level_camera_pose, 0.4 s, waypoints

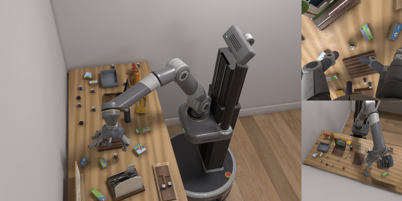R -179 1338 997, 0 100 0, -99 0 17, 58, tips 0 -51 175, 30 125 157, 0 30 160, -30 124 157. Base. Camera 1433, 1 71 71, 100 -1 0
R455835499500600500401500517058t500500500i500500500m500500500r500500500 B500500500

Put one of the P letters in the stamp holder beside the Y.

R455841499500600500408500540034t500520482m500495500r500499500
